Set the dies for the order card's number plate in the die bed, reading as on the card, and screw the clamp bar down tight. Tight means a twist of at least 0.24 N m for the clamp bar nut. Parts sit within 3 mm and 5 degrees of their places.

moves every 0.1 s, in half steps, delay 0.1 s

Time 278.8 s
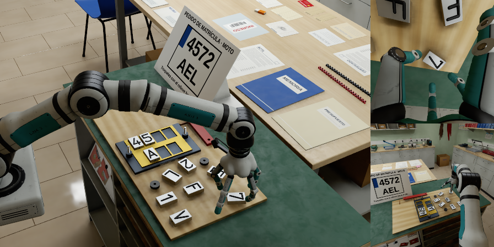C538 R544768513500600500597500477079t500452647i613463629m527538646r472538647l388464629e444683509

R500502500500500500500
hold
hold
hold
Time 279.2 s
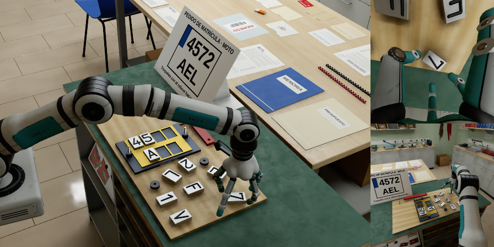C538 R544769513500600500597500477079t500452647i613463629m527538646r472538647l388464629e445684509

hold
hold
R496498501
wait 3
R496512499t500504500m499498500r502498500
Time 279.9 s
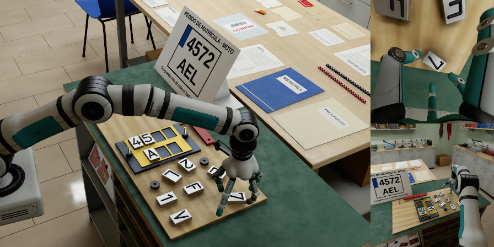C538 R544769513500600500597500477079t500452647i613463629m527538646r472538647l388464629e445684510

R494526499500502500500t500507500m497495500r504495500
R496532499t500510500m495492500r505492500
R498530500t500506500m494491500r506491500
R498518500t500506500m497496500r503496500
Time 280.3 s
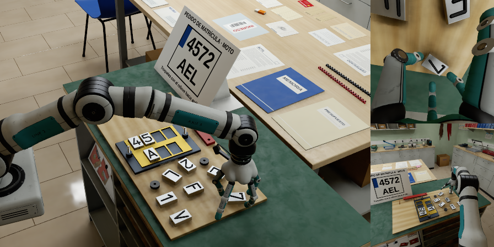C538 R544775513499600500597501477064t500460647i613463629m524532646r476533647l388464629e446685510

Rt500504500m500501500r503496500
Rt500504498i499501501m499499499r501499499l501500501
Rt500506497i495502505m497495498r502497498l505502504
Ri494502505m496493498l506502505
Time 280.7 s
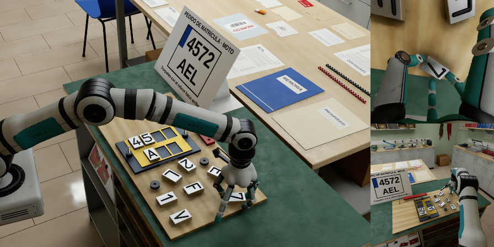C538 R544777513500600500597500477057t500464646i612463630m523532647r479528646l388464630e446685510

Rt500505499i494502505m495493498r502497499l506502505
Ri494502505r501498500l506502505
R496494497i494502505m496493498l506502505
R496482497t500506498i494502504m497493498l506502504
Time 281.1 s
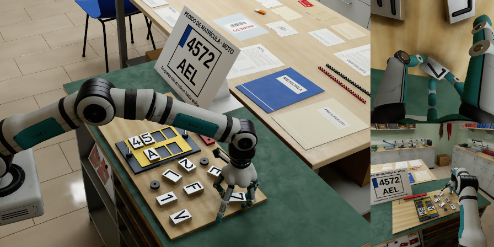C538 R544777513500600500597500477054t500464646i605466636m521531646r481526645l395466636e446685510

R498468502i494502504r501499500l506502504
R492456511500494498500i494502504l507502504
R479450522500482500500i493502504m497492498l507502504
R458452549500462500500i495502503l507502504
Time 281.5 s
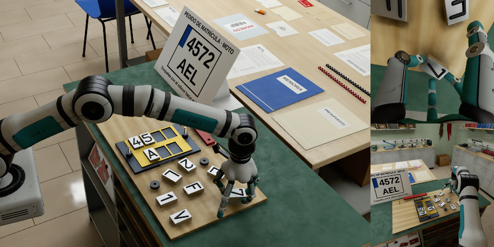C538 R542770514500600500598500480053t500465646i598468641m521531646r482525645l403469641e443680510

R439462574500444500500l506502503
R428470588500434500500i497501501
R425478593500428500500
R423484593500428502500
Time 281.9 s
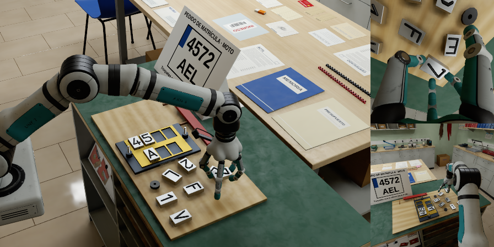C538 R529762531501600500597499524053t500465646i592470644m521531647r482525645l410471644e431666517

R423488593502428502500i498500501m497492498
R423492593502428502500
R423496593500428500500
R423498593500426500500
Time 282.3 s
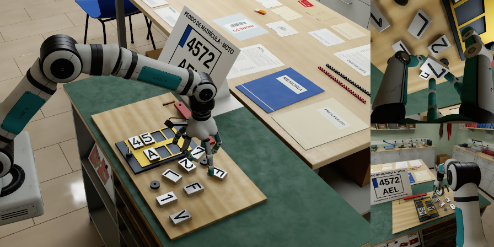C538 R511760552500600500569500572053t500465646i590470645m521531647r482525645l410471644e420658524

R423500593502426502500
R423504593502428502500
R425510591502430500500
R431514582500436500500
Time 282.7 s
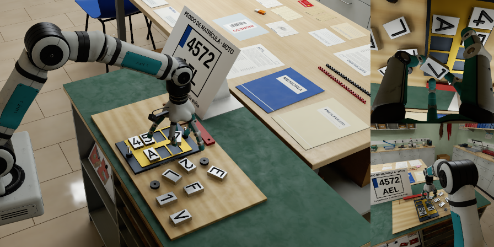C538 R494762573500600500519500598053t500465646i590470645m521531647r482525645l410471644e411655531

R442518568500444502500
R461520545502462502500
R477520524502480500500
R490514508502492500500
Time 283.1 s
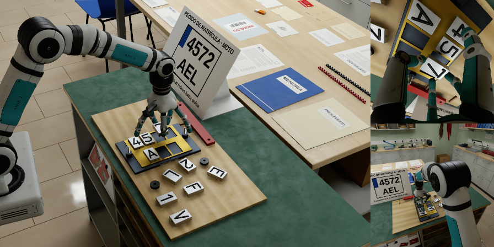C538 R483766586500600499483501599053t500465646i590470645m521531647r482525645l410471644e409655535

hold
R500500498
hold
hold
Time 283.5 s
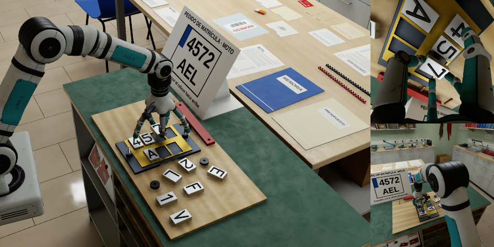C538 R482768587500600500481500598053t500465646i590470645m521531647r482525645l410471644e410656536

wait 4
R499498496
R499498494
hold
R498496498
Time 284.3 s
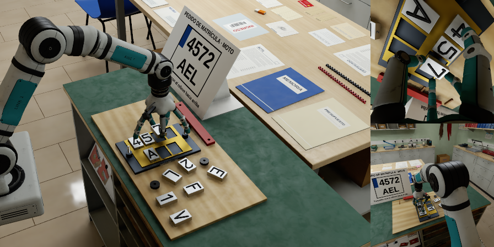C538 R482768587500600500481500598053t500465646i590470645m521531647r482525645l410471644e410656536

hold
R498498498t500505499m497491497
R498504498496500501500
R498510498491500502500
R498514498491500504500
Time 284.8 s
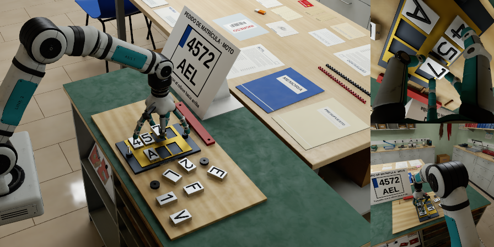C538 R482769587499600497481503598053t500464647i590470645m522530646r482525645l410471644e411657537

R498516498491502504500
R498514498
R498510498500500502500
R498506500504500503500
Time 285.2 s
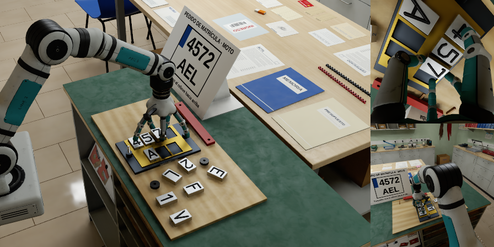C538 R482773587496600493482506598053t500464647i590470645m522530646r482525645l410471644e413659539

R497502504506500503500
R500500502506500503500
R502500500506500503500
R504500499
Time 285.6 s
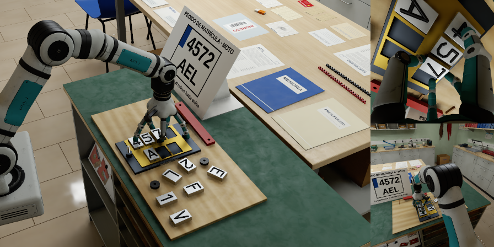C538 R482774587494600496482502598053t500464647i590470645m522530646r482525645l409469644e414660539

hold
R501500496
R497500495
hold
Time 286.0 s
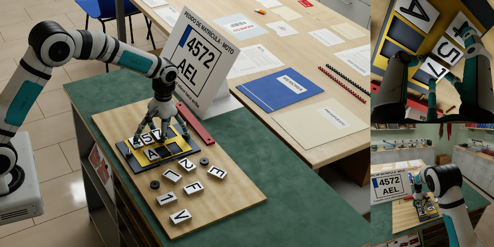C538 R482774587493600497482502598053t500464647i591470644m522530646r482525645l409470644e414660539

hold
R499500496t500505498m497494498
R499502496t500501500i499500500m499498500l500501500
Rt500499500i500499500m501500500l500499500
R498498498i500499500r499501500l500499500
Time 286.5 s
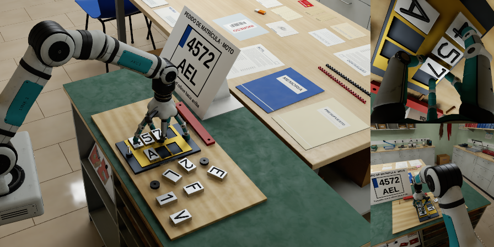C538 R482774587493600497482502598054t500464647i591470644m522531647r482525645l409470644e414660539

R498486498t500498500i500500501m501500500l501500500
R499470496503498496500t500498500i500501500r499502500l500501500
R505460483506490489500t500497500m501502499r498503500
R511460465512482480500t500495500i510497494m502504500r495507501l490497495
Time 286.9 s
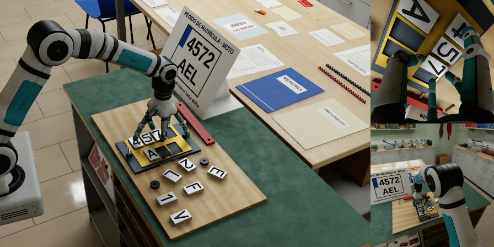C538 R483770587496600498480501598057t500462647i591470645m523532647r481526645l410470644e411657536

R520468451516474469500i513496492m502503500r495507501l487496492
R526478438516468462500t500498500i515495490m501501500l484495490
R536484421507456463500i512496491r498503501l487496490
R547490407496448469500i510497492l491498493
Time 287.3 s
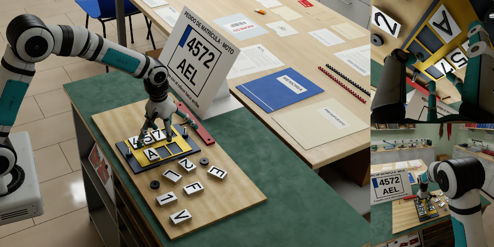C538 R489764575518598511458498591067t500458647i604466636m525534646r476533646l395465635e401648525

R551498404483446493500l495499495
R551506408475448515500
R543512427477456526500i502499498
R531514447482468529500
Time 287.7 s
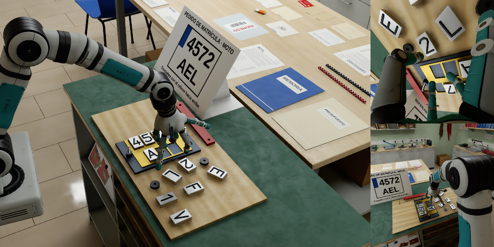C538 R500764555515599506426507567068t500458647i612464630m525534646r476534647l388464630e410652522

R517518465489480522500
R508518479495490513500
R502512490497496506500
hold
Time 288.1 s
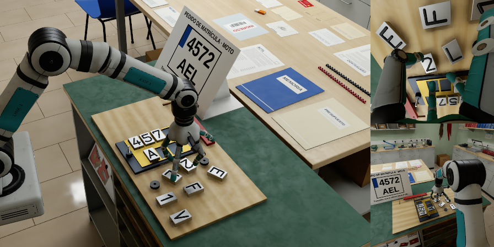C538 R504768549501600501417500556068t500458647i613463629m525534646r476534647l388464629e418656522

hold
hold
R500500498
hold
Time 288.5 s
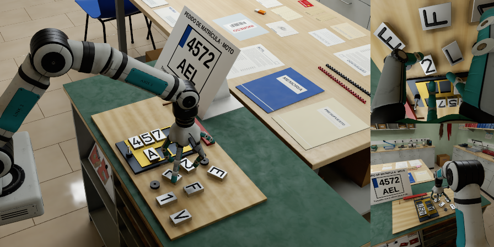C538 R504769549500600500417500555068t500458647i613463629m525534646r476534647l388464629e418657522

hold
hold
R500512500
R502528502500498500500
R502534502
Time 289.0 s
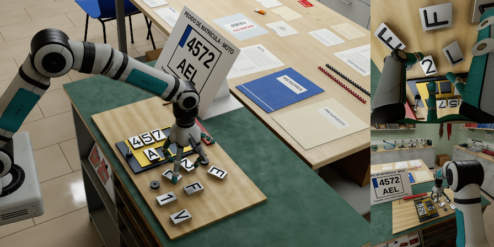C538 R504771549500600500417500555068t500458647i613463629m525534646r476534647l388464629e420658523

R500528500
R496516497
hold
hold
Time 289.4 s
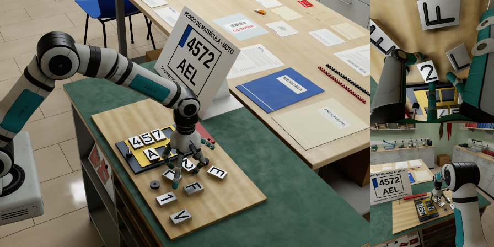C538 R504777549500600500416500555068t500458647i613463629m525534646r476534647l388464629e422660524

hold
R500500500t500503500m499499500r501499500l499500500
Rt500506500m497496500r503496500
R498500498
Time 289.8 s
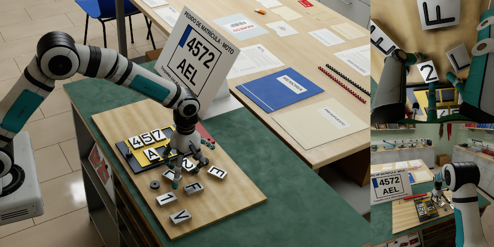C538 R504777550500600500416500555064t500461647i613463629m524533646r477532647l386463628e422660524

Rt500505500m497496500r503496500
Rt500501500m497496500r500499500
Rt500503499i499500501m499499500r501498499l501500501
Rt500507497i495502504m498498499r503495498l503501503
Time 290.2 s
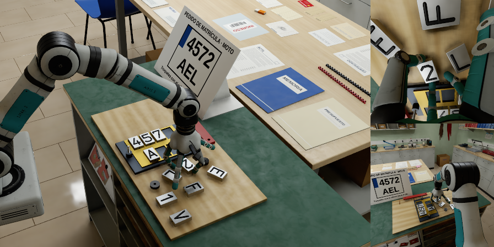C538 R504777549500600500416500555058t500463647i613463629m521529646r478531647l387464629e422660524

R498496498i494502505m498498499r504494498l507502506
R498482498t500507498i494502505m498497499l507502506
R498468500500502500500i494502505r504493498l507502505
R497456506500512500500i494502505l506502505
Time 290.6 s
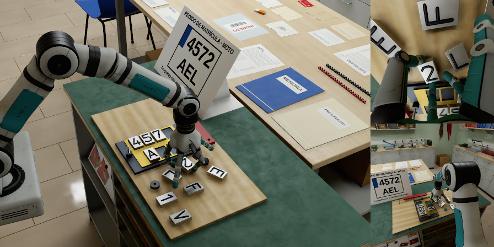C538 R504774549500600500417500555054t500465646i606466635m519526645r479532647l394466636e420659523

R496450511500528500500i494502504l506502504
R493454523500554500500i494502504r503492498l506502504
R490466533502576500500i494502504
R488476538502586500500i493502504l505502503
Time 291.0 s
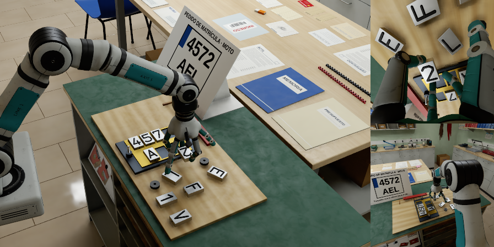C538 R503765555500600500444500583054t500465646i599468640m519526645r478532647l401468640e417656524

R488480540500590500500i493502504l505502503
R486484540500592500500
R486486540500592500500i496502502l504501502
R486490540500592500500
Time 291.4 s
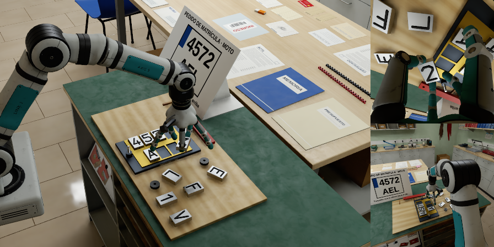C538 R500761564500600500511500599054t500465646i592470644m519526645r478532647l406470643e415656527

R488494540502592500500
R488494540502592500500l503501501
R488494538500592500500
R486498540500592500500
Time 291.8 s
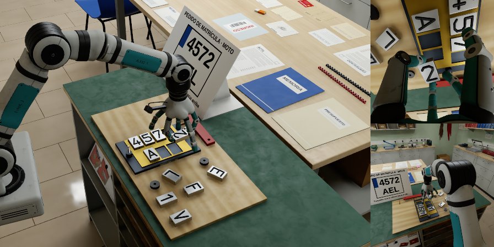C538 R497760574500600500573500568054t500465646i590471644m519526645r478532647l410471645e414657531

R486500540500594500500
R486500540500594500500
R488502538502592500500
R488506538502592498500
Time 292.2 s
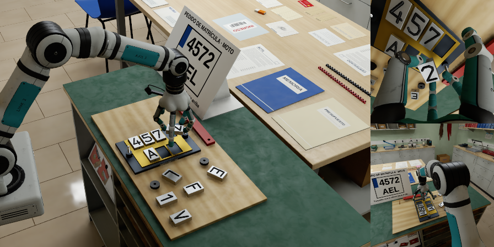C538 R494761583500600500600500503054t500465646i590471644m519526645r478532647l410471645e414658535

R488508538500590498500
R487512536500584500500
R488516530502574500500
R492518521502552500500
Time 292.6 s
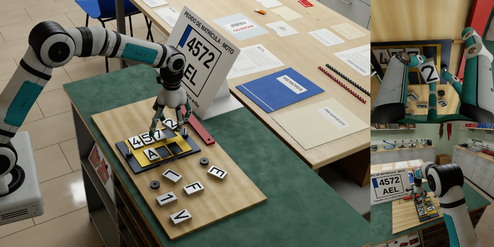C538 R492764591500600500586500448054t500465646i590471644m519526645r478532647l410471645e415660538

R496518511500530500500
R497514504500514500500
R498504500
R498498498
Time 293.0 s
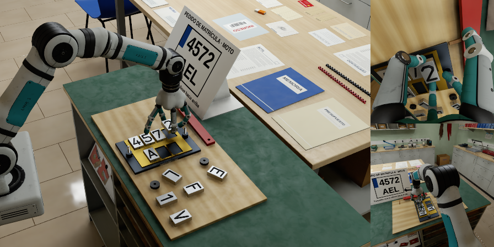C538 R491768593500600500573500432054t500465646i590471644m519526645r478532647l410471645e416661540

R498498498
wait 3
R498504498501500504500
R498512498502500509500
R498516498502500511500
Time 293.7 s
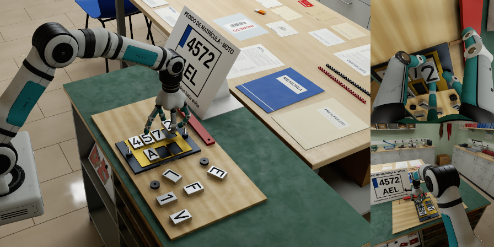C538 R491769593497600500573502432054t500465646i590471644m519526645r478532647l410471645e417663541

R498516498502500511500
R498514498t500505499r504491497
R499510496
R499504494498500500500
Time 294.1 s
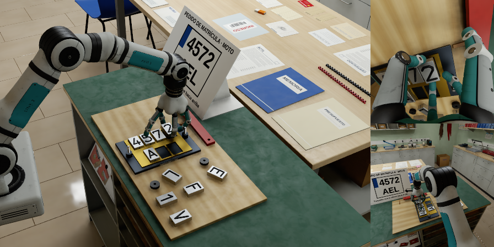C538 R491773593492600501573507432054t500465647i590471644m519526645r479531647l410471645e420665541

R504502493494500497500
R503502496494500497500
R502500500496500497500
R502500500496500497500
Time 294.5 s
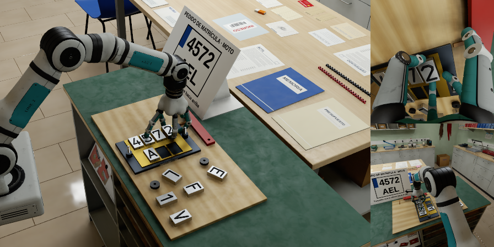C538 R491774593493600498573504432054t500465647i590471645m519526645r479531646l409470644e420666542

R502500502
R498500502
R496500499
R496498497
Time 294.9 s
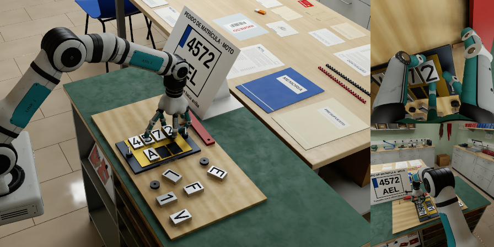C538 R491774593494600496573502432054t500465647i590471645m519526645r478531646l408471643e420666543

Rt500506498r503493498
hold
hold
R498502498t500503499r502496499l501500501
Rt500499500r500499500l499500500
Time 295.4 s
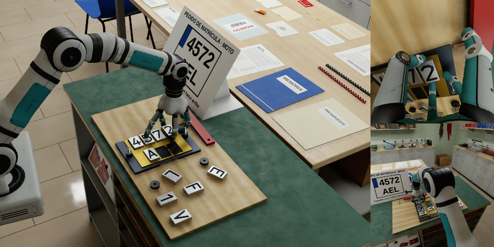C538 R491774593494600496573502432054t500465647i590471645m519526645r478531647l408471644e420666543

Rm500501500r500501500l501500500
R496500497t500499500m501501500r499501500l501500500
R496490497r499501500
R498480498t500499500m501502500r499501500
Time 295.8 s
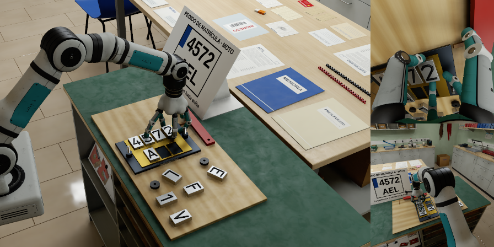C538 R491773593494600496573502432057t500463647i590471645m520527645r478532647l408471643e420666543

R498478498t500495500i501499499m503505500r497504500l499499499
R498484498i511496494m504506501r497503500l490496495
R500490498i513495492r498502500l488496493
Rt500499499i516495489m502503501r500499500l485495490
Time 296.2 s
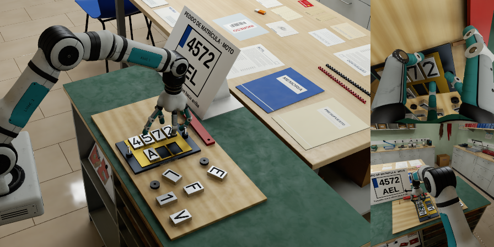C538 R491770593494600496573502432067t500458647i598468640m523532646r475535647l400468640e419665542

Ri513496490l489496491
Ri510497492m501501500l491497493
Rm501501500
Rl497499498
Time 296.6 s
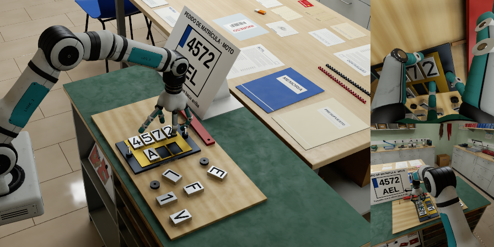C538 R491770593494600496573502432068t500458646i611464630m524534646r476534647l388464630e419665542

R498496498t500498500i502499499m502502500r499501500
R499482496502500498500t500495500m503505500r497504500
R501464494503500496500t500495500
R507444483508500489500m502503500l498499498
R512432472514502478500
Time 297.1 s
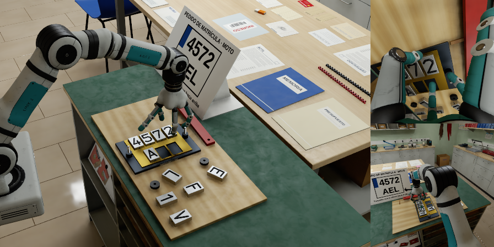C538 R492765593496600498573502432077t500453646i613463629m527538647r473537647l389464631e416661539

R518434463518504471500r499501500
R523446458519504465500
R525460454519504463500
R526466450518504463500
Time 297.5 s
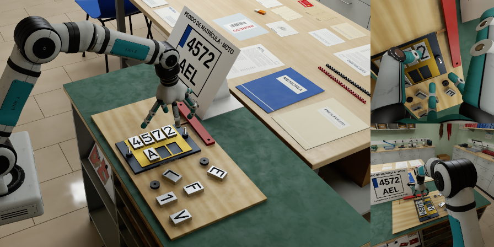C538 R497752585520597512571495430079t500453646i613463629m528538647r472538647l387463629e403650527

R532472443516504460500
R539478434514506462500
R551484418508508471500
R561492408499510484500
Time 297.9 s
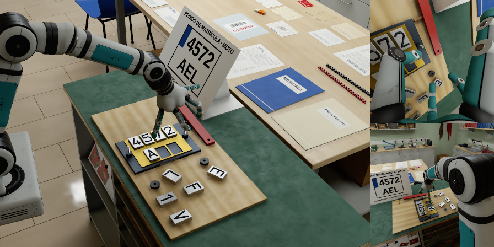C538 R506746572546586522565484426079t500453646i613463629m528538647r472538647l387463629e396645519

R562504410491510504500
R559516418485508526500
R550524430483506535500
R540528443486506538500
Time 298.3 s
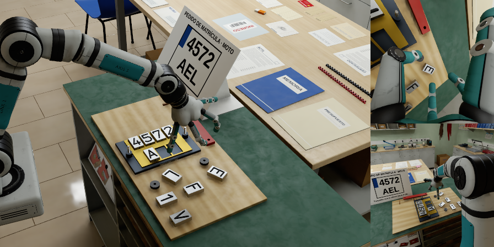C538 R520749553540591512562483423079t500453646i613463629m528538647r472538647l387463629e409651519

R534534452488504540500
R531544457488504540500
R525558464491504535500
R520564471495502527500
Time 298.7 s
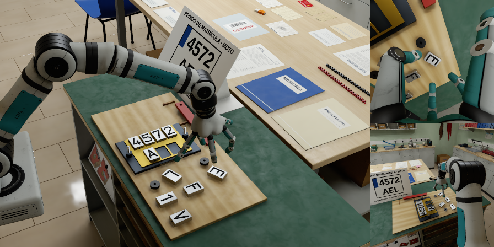C538 R527758543511599502563495422079t500453646i613463629m528538647r472538647l387463629e428665520

R512554482497502516500
R504536493
R498518498500500500500
hold
